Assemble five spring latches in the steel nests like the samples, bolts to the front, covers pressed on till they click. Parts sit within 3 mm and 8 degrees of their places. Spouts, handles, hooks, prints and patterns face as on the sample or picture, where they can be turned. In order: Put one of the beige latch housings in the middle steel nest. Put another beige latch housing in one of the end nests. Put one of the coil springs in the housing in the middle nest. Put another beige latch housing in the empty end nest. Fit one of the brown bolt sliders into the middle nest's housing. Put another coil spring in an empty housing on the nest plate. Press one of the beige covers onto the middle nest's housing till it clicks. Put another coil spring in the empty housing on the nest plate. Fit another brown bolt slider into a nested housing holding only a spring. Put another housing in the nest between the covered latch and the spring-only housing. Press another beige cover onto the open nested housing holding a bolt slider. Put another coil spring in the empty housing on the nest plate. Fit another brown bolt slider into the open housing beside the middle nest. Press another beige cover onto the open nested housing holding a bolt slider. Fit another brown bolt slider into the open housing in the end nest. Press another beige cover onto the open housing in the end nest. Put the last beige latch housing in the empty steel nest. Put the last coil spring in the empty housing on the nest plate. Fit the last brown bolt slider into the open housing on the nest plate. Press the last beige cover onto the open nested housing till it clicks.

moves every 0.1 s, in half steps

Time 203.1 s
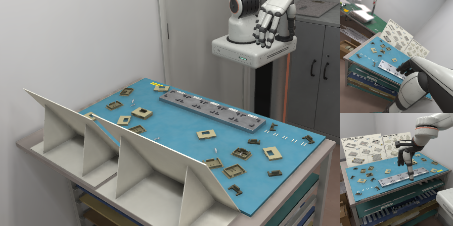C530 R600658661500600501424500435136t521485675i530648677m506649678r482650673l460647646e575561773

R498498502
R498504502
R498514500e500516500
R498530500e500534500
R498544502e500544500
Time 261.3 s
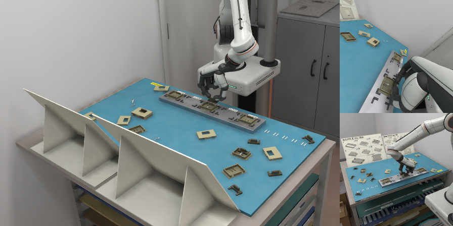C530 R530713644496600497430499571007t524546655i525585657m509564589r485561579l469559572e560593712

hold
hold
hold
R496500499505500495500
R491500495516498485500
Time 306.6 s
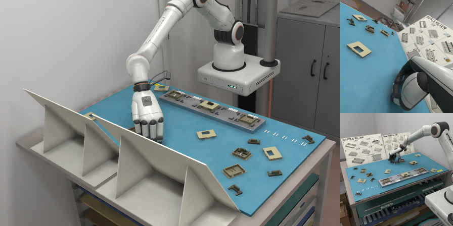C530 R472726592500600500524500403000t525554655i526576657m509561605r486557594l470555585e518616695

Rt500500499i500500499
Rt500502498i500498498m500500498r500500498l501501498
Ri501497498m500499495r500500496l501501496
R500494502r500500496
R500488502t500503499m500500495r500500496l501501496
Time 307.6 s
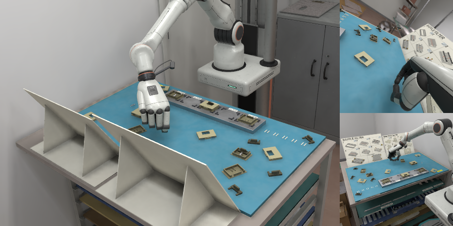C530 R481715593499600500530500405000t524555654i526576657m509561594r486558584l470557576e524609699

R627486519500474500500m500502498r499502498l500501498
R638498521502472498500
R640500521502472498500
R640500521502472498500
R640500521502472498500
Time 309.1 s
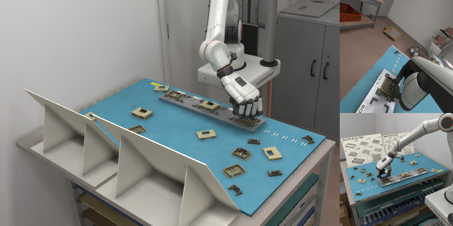C530 R559716604500600501575501434000t524555654i526576657m509563592r486560582l469559574e550596707

hold
R501498506
R502498510
R505502515
R507506519
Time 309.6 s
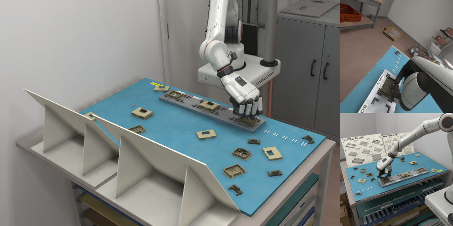C530 R559717605500600501575501434000t524555654i526576657m509563592r486560582l469559574e551596708

R507510517
R504510510
R501508506
R501504504
R498502502
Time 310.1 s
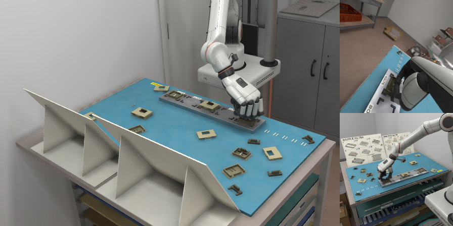C530 R560719608500600501575501434000t524555654i526576657m509563592r486560582l469559574e551596708

R498500500
R498500498498500500500
R496498499
R496498499
R496498499t501503499m500500499r500501499
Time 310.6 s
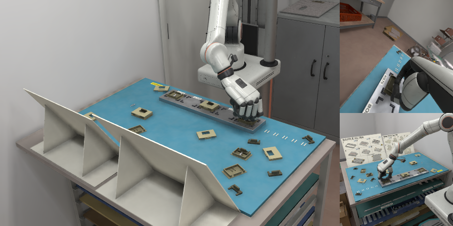C530 R560719607500600500575500434000t524555654i526576657m509563592r486560582l469559574e551596708

R498498498t500501499i500498499
R498498498t499500500i500501500m500500501r500499500
R498498500t500499500m500500501r500499500
R498496502t500498500i500502500
R501494504t500497500i499503500
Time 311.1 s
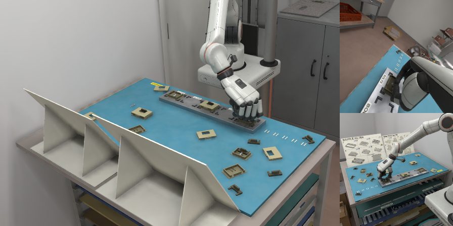C530 R559719606500600500575500434000t524553655i526577656m510563592r486559582l469559574e550596707

R501492504t500495500i499507500m500500503r500499505l501498503
R500488502t500497500r500499506l501497504
R497480496m500497507r500499504l501498508
R494476489m499499505r500500503
R491478483r500500503l500500505
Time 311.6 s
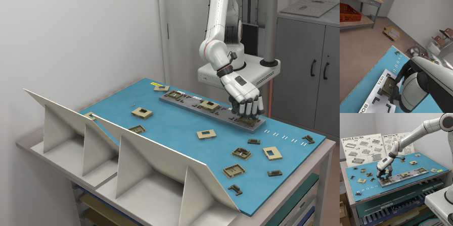C530 R559716605500600500575500434002t524549655i525584657m510561598r486558587l470555581e551596708

R491484481m500500503r500500503
R493488483m500500503r500500503
R496492490m500500503r500500503l501500501
Rm500500503
Rm500500503r500499502
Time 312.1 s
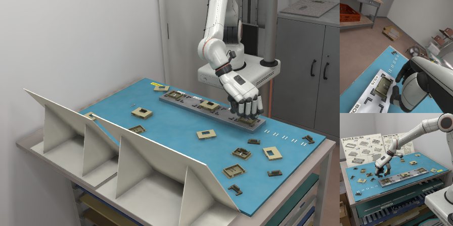C530 R557713601500600500575500434002t524549655i525584657m509561604r486558593l470555585e550597706

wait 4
R498498502
hold
hold
R500498502t500499500i500501500
R508498499500502500500t500494500i499506500
R521498492500506500500t500493500i499506500
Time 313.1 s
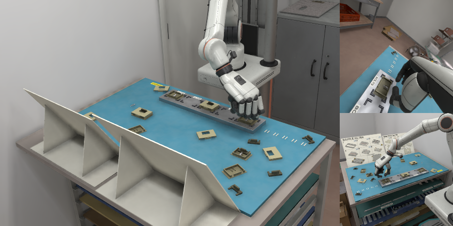C530 R558713600500600500574500433008t524546655i525588657m509561605r486557594l470555585e550597706

R551500477500512500500
R583502461500520498500
R611502448498528498500i500501500
R622502442496532501500
R620502443496530499500
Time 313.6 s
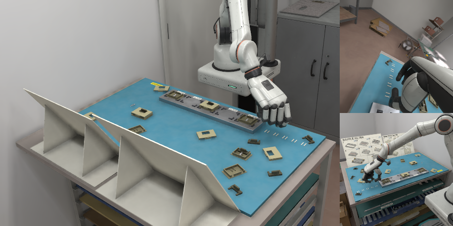C530 R584715588500600501557501418013t524542655i525591657m509561605r486557594l470555585e559598702

R611500446496528499500
R599500452496526499500
R594502455494524499500
R577504464494520499500
R551502479496512499500
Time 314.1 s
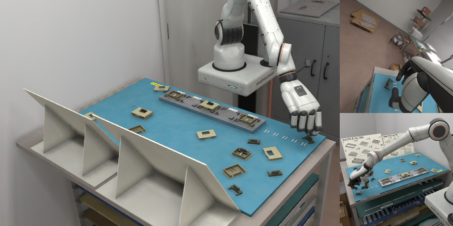C530 R607716575500600500538500408013t524542655i525591657m509561605r486557594l470555585e570604695

R525498492496506499500
hold
hold
R498498500
hold
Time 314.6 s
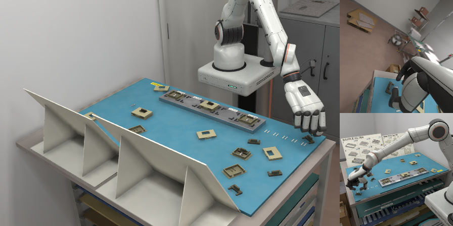C530 R609716574500600498537498407013t524542655i525591657m509561605r486557594l470555585e571604694

R503502504
R507508507
R510514508500502500500
R507520507
R505522505
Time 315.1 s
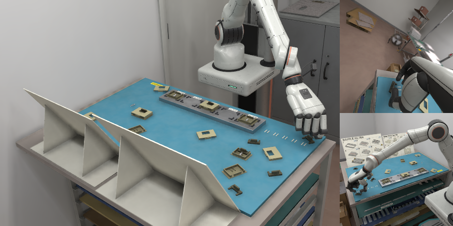C530 R611720576500600498536498407013t524542655i525591657m509561605r486557594l470555585e572605694

R503516504
R501508504t500506500i500495500
R501504504
R500502502i500495500
Ri501494500
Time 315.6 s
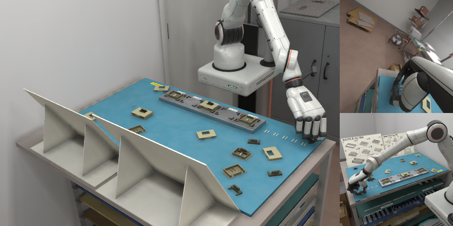C530 R611723576500600498536498407006t524547655i525587657m509561605r486557594l470555585e573606693

Rt500498499i500498499
Rt501501498i501497497m500500498r500501497l500500498
R498500502i500498498m500500496r500500496l500500496
R498496502t501505499i501496499m500500495r500500496
R498490502m500500495r500500496l501501496
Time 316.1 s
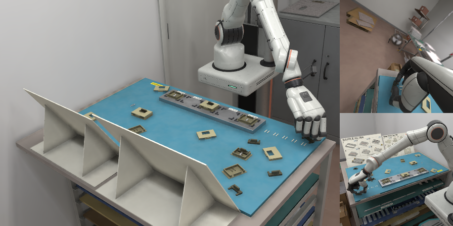C530 R611722576500600498536498407006t524546654i526585657m509561600r486557589l470556581e573606693

R498474502500502500500t501506498i501495498m500500495r500500496l501501496
R497452505t501507498i501494498m500500496r500501496
R486436515500508500500t501507497i501493497m500500496r500501496l500501497
R470430527500520500500m500500496r499501496l500501497
R454438538502530498500
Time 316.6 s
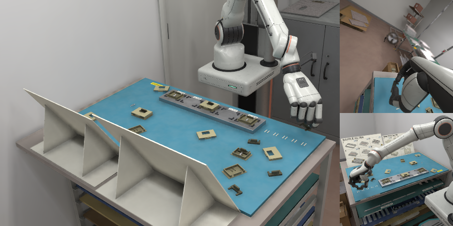C530 R607709580501600498526498403006t525546655i526585657m509562593r486558583l470558575e571600700

R443458546502536500500m500501497r499501497l500501497
R438478553502540502500
R436488556500542502500m500502498r500502498l500501498
R433494556500544502500
R427500561502548502500
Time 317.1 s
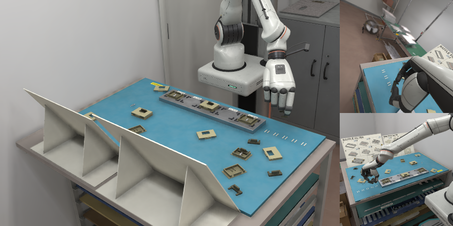C530 R590704594502600497487498401007t525546655i526585657m509564590r486560580l469559572e567592717

R418502569502554502500m500500499r500502499
R411500574502558502500
R409500574502560502500
R410500576502560502500
R410502576502560502500
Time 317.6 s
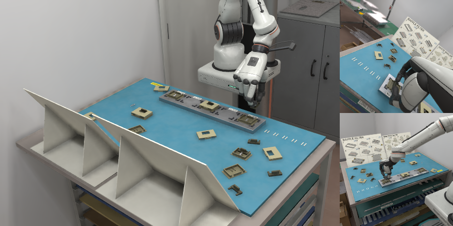C530 R567704614502600496437498422007t525546655i526585657m509564589r486561579l469559572e563588731

R410502576502560502500
R410502576502560502500
R410500576502560502500
R410502576504560501500
R410502576504560501500
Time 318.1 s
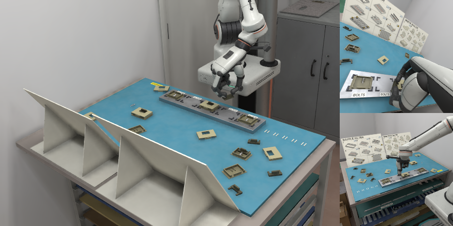C530 R545704632501600495407499462007t525546655i526585657m509564589r486561579l469559572e560587740

R408502579502560502500
R410500576503560504500
R410502576505560503500
R410506576502560502500
R410512576502560502500
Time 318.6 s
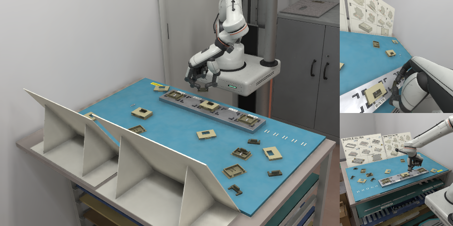C530 R518705654499600495403500522007t525546655i526585657m509564589r486561579l469559572e559587743

R410520576502560502500
R410530576502562502500
R417532571503556504500
R427530561503548504500
R449520545503536504500
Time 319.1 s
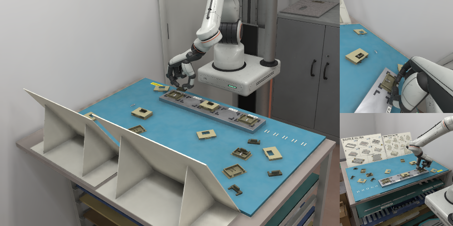C530 R497712672497600497425500566007t525546655i526585657m509564589r486561579l469559572e556587736

R470512525502520502500
R488506512502508502500
R497502505
hold
hold
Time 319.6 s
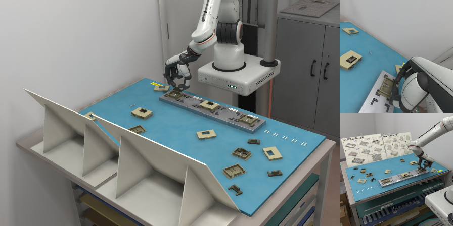C530 R494713675496600498429498570007t525546655i526585657m509564589r486561579l469559572e555588733

hold
hold
hold
R498500500500502500500
hold
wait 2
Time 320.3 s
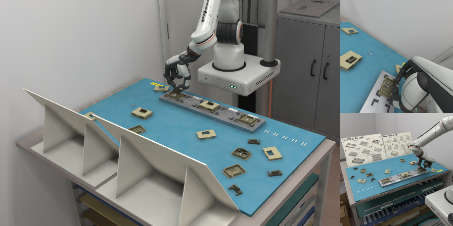C530 R494713674496600498430498571007t525546655i526585657m509564589r486561579l469559572e554588733

R500500498507498495500
R495502495518498485500
R492502491525500478500
R490504490527500477500
R490504490527498477500
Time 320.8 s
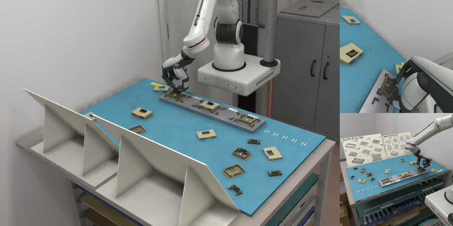C530 R494714673510598514429497570007t525546655i526585657m509564589r486561579l469559572e549591722

R492504491527498477500
R492504491527498477500
R492506491525498478500
R495508495518498485500
R498508500509500494500
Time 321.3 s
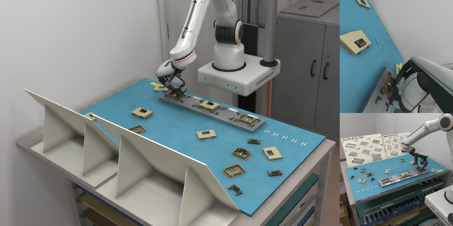C530 R493715672528589536427495568007t525546655i526585657m509564589r486561579l469559572e540599706

R500504502
R498502500
hold
hold
R503498504491500506500
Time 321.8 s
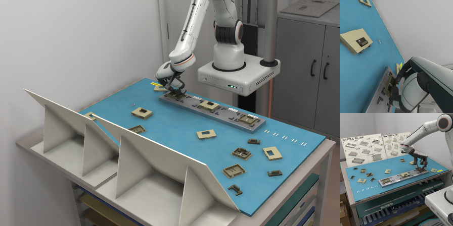C530 R492716672529588538427495568007t525546655i526585657m509564589r486561579l469559572e539599705

R505498507482500515500
R506498511475500522500
R508498511472500525500
R508500511470500525500
R508500511470500525500
